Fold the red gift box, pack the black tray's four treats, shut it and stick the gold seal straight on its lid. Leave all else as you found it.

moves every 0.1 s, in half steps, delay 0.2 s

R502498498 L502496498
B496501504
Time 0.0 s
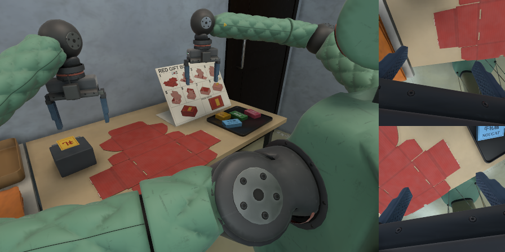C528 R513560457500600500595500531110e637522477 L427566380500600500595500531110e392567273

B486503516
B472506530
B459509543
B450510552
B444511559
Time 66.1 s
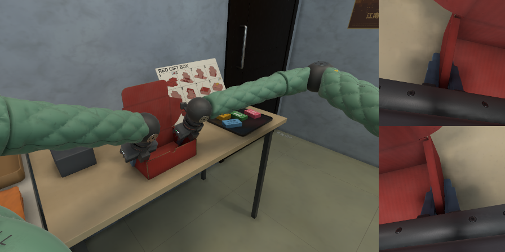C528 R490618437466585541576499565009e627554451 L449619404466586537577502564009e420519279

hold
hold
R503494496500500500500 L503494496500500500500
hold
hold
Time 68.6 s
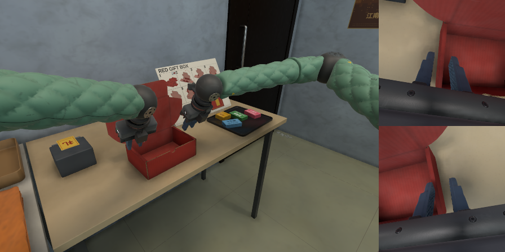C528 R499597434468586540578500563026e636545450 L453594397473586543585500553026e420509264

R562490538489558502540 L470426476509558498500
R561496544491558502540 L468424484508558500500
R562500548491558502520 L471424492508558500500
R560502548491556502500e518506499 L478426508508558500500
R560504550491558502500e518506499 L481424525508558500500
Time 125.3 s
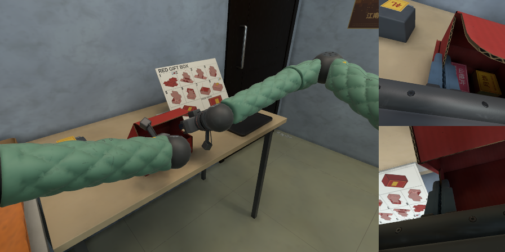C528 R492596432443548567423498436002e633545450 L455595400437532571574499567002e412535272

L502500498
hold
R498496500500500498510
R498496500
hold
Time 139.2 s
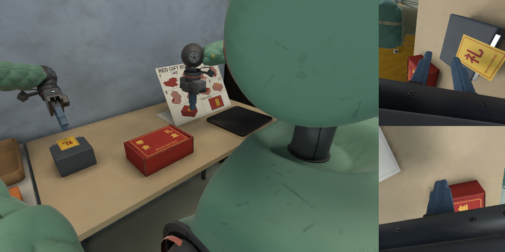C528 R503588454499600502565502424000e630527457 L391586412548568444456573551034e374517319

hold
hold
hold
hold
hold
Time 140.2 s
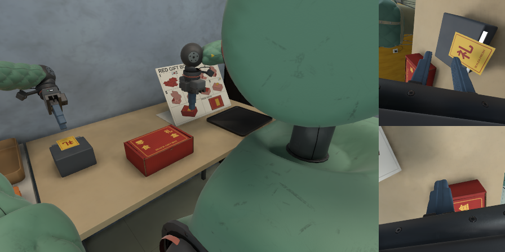C528 R503587455499600502565502424000e630527458 L385586417548568444456573552034e374521325

L482550519502502502500
L494548497e492558521
L507532485e484548501
L512524480e486536497
L516520481
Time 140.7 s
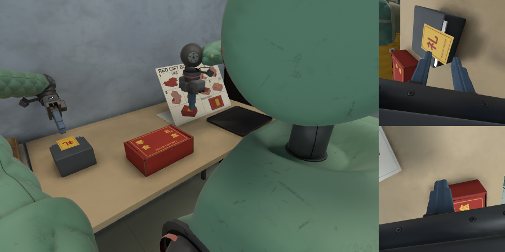C528 R502588455499600502565502424000e629527458 L377598427547568444456573552034e379528336

L515514483
L513510484
hold
hold
hold
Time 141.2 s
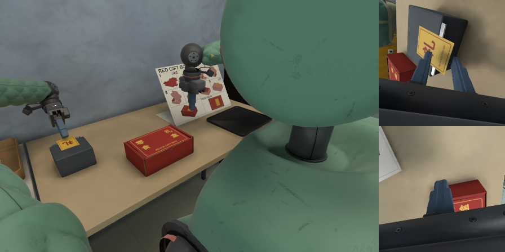C528 R503588455499600502565502424000e630527458 L381603423547568444456573552034e375531332

L501498496500500500466
hold
hold
hold
hold
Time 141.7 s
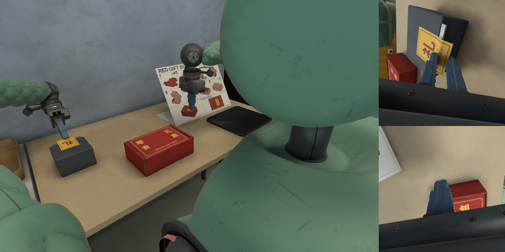C528 R502588455499600502565502424000e630527458 L381604422547568444456573552017e375531331

hold
hold
hold
hold
hold
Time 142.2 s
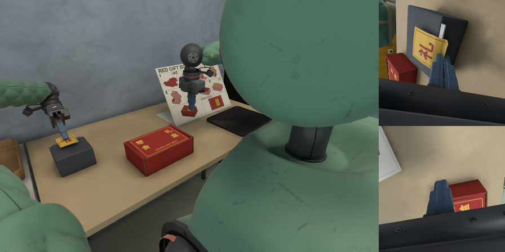C528 R502588455499600502565502424000e629527458 L381604422547568444456573552000e375531331

hold
L500496498
hold
hold
hold
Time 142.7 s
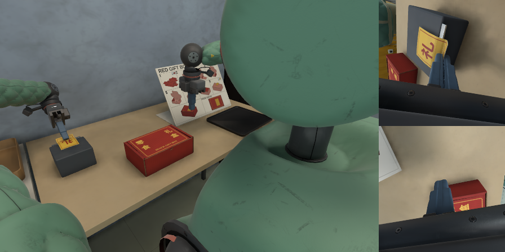C528 R502588455499600502565502424000e630527458 L381604422547568444456573552000e375531331

L499480496
L499462496502500498500
L500448498
L500438498e514484515
L500434498e517478515
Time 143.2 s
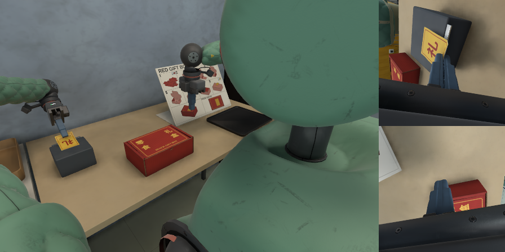C528 R502588455499600502565502424000e630527458 L381600422547568444456573552000e375529330

L500434498502504502500e525468519
L509438496509524506500e533456520
L520440494516546511500e532452514
L538456493522556512500e525456507
L552478494522558510500e520464502
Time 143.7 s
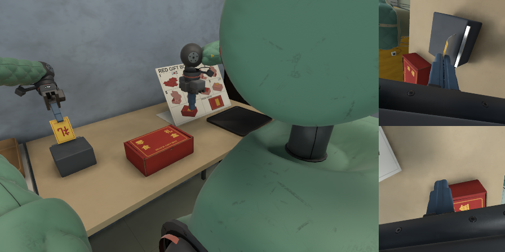C528 R502588455499600502565502424000e630527458 L381585422545570444457572555000e379517330

L560492493523560508500e514474499
L562498493522558504500e509482496
L560498493520556500500e507484495
L562498493519556497500e507486497
L562496493515556497500
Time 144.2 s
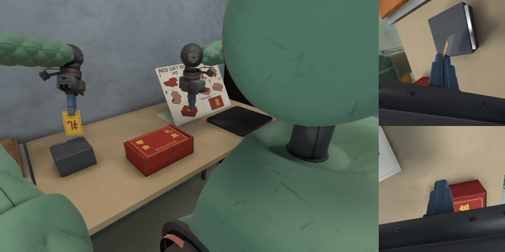C528 R502588455499600502565502424000e629527458 L396578421503585448494552585000e383504325

L562498493511556498500
L564498494509558498500
L564498494505558497500e508500512
L563498491502556498500e513496517
L562498493500556500500e514496521
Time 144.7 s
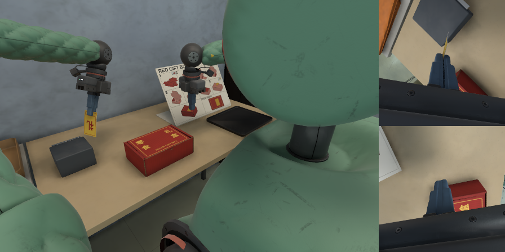C528 R502587455499600502565502424000e629527458 L412578420482591462538542583000e384500322

L563498491495558503500e518496526
L564498494495558507500e523496531
L562500493494556509500e527492531
L564498494493558513500e533488533
L562498493494556519500e536484533
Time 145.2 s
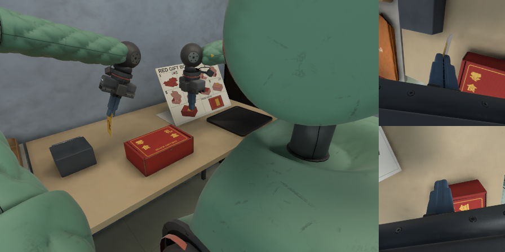C528 R502588455499600502565502424000e629527458 L431578419462590479578544545000e389496325

L563498491498556522500e541480532
L563498491499556524500e543476529
L562498493501558529500e545476529
L560500497505556529500e548476527
L561506499509556530500e550476528
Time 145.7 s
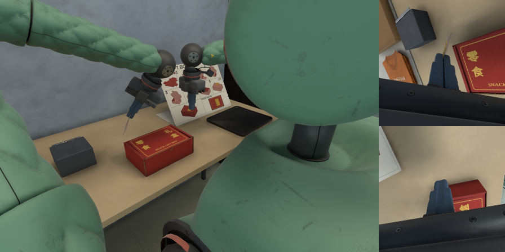C528 R502588455499600502565502424000e629527458 L449578417440580503580560497000e399489331

L558512505514556531500
L557518509518558532500
L555522512521558530500
L552524516521554526500e540500538
L543522512515532515500e533508539
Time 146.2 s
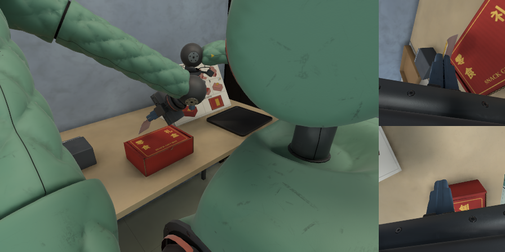C528 R502587455499600502565502424000e629527458 L464580418431559541551580470000e413481338

L531514508e524514535
L515506505500502500500
hold
hold
L499496496
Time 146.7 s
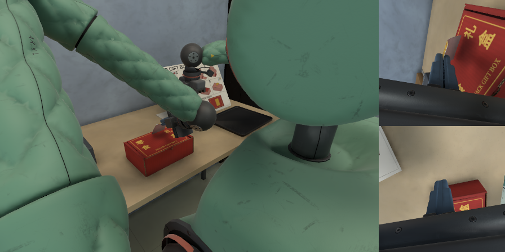C528 R502588455499600502565502424000e629526458 L476586422440542568528591468000e421481345

R497498495 L498496498
R477500483 L491496504
R453502471 L486498510
R438502464e428478517 L492504500
R430504458e420474515 L504510489502500500500
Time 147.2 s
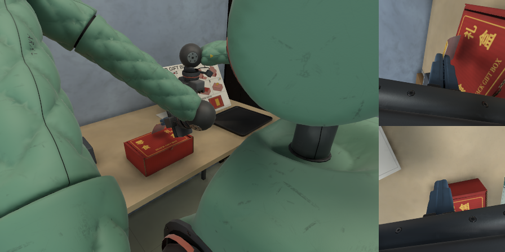C528 R500588454499600502565502424000e626526459 L475586423440542568528591468000e420482344

R431502456500498500500e418474513 L516516481
R433502457 L518520479
R431502456 L518524481
R431506456 L513526484
R437516454e419492507 L508526487
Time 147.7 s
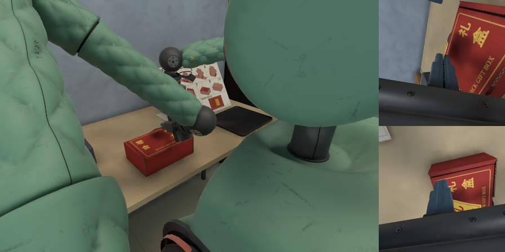C528 R482589443499600502565502424000e606518462 L476590421440542568528591469000e422484348

R448526454e428498507 L508526489
R475534461500498500500e456510508 L506520491
R500542469e478516508 L503514493
R508538481 L503508494
R506532489
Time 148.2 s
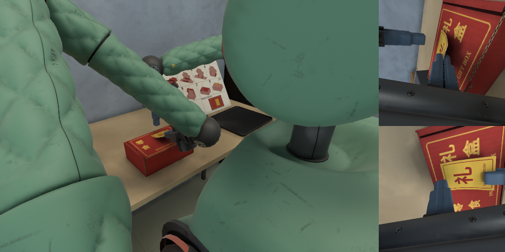C528 R468594433499600502566502425000e587515463 L478597418440542568528591469000e425488354

R503522493
R501514496 L500496498500500498512
R501510496 L500496498
L500496498500500500500
hold
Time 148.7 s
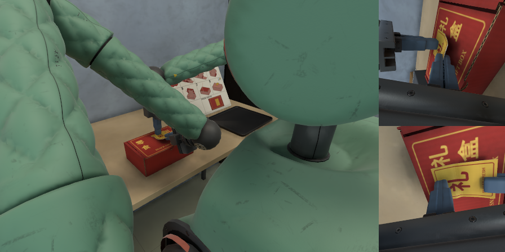C528 R469603430499600502566502425000e586518465 L479599418440542568528591469000e425489355

L503496494
L511496486e509500506
L521494475
L531492465
L530488459500500500518
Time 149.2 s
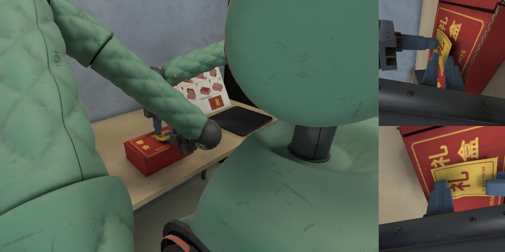C528 R469603429499600502566502425000e586518465 L480599417440542568528591469012e426489355

R503496493 L509482455
R508488487500500500512 L485476452498500498500e477482469
R519488475 L471474450490500490500e442482442
R526496468 L467472447479500482500e409490420
R517508477 L463476448472500476500e389502406
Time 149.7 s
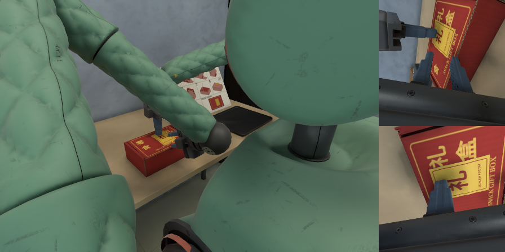C528 R470603429499600501566502425000e586518465 L483596406441543568529590468030e427485352

R506514491 L458478453469500472500e382512394
R500512498 L455480459469500472500
R500506498 L452480461467500471500
R505496493 L450482462467500471500
R513486486 L448482464467500471500
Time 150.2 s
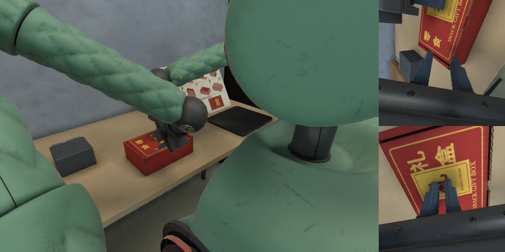C528 R473603424498600502566503425012e589518464 L473589393454571554547571447030e399484325

R526488470 L448482464469500472500
R534498460e511498498 L450480462469498472500e433550410
R524510470 L450482462469498472500e442552418
R508514487 L448482464470500474500e449554427
R500510498 L446484463481500484500e458544431
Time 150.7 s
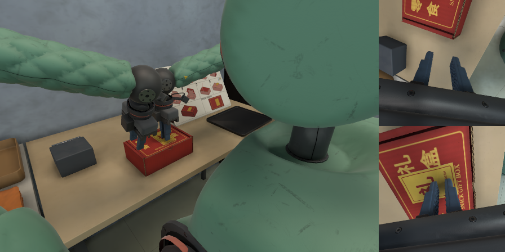C528 R478603419499600502566502425012e592517464 L458585383477593527562536430030e376495296

L446484463e470530433
L448482464e476524432
L449482466e480524433
L458486472e485522448
L471490480e488518465
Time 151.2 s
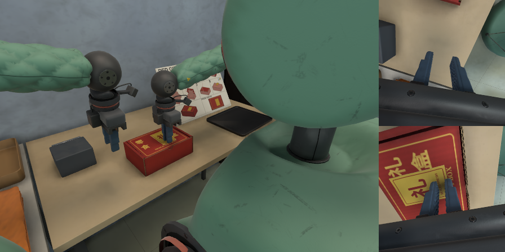C528 R479604417498600502566502425012e592517464 L444581373489598514565518426030e366505275

L488494490e494510487
hold
hold
L502496500500500500500
R500502498
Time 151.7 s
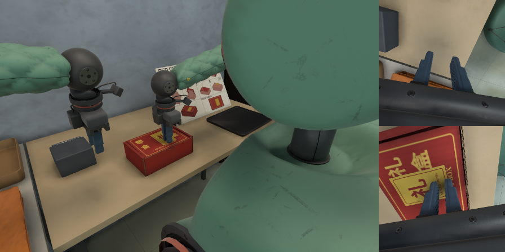C528 R479604417499600502566502425012e592517464 L437579369489598514565518426030e364508266

R502478500 L500498498
R507446503498500500518
R527422517500500500500e545484488
R551418534e572488483
R570434550e594510485
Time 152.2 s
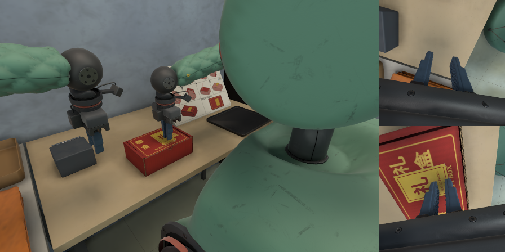C528 R480599418499600501566502425012e595516463 L437579369489598514565518426030e364508265

R584452561e607530485
R591464566e609542484
R586470563e597542482
R574474553e579538482
R556480539e554528486
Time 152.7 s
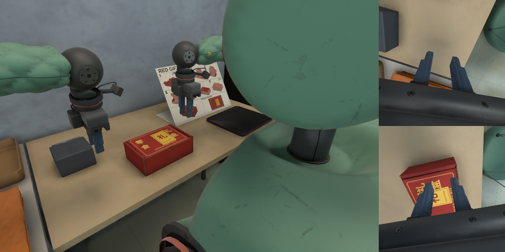C528 R499583432498600501566502425030e623520458 L437578369489598514565518426030e364508265

R530486522
hold
hold
hold
hold
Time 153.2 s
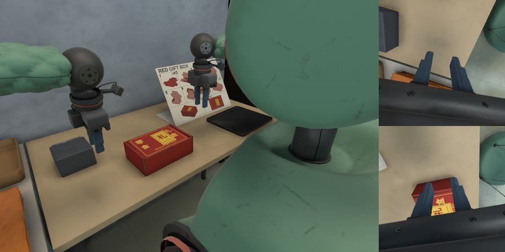C528 R512578441499600501566502425030e637526454 L437578369489598514565518426030e364508265

hold
hold
hold
hold
hold
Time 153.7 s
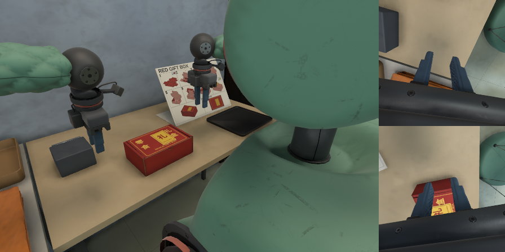C528 R512578441499600501566502425030e638526454 L437579369489598514565518426030e364508266

hold
hold
hold
hold
hold
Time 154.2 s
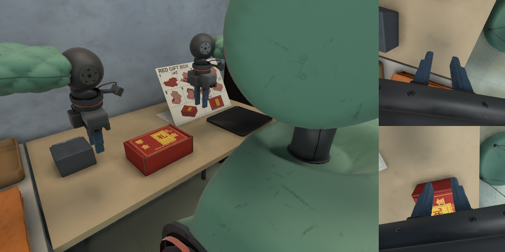C528 R511578441499600501566502425030e637526454 L437579369489598514565518426030e364508266

done
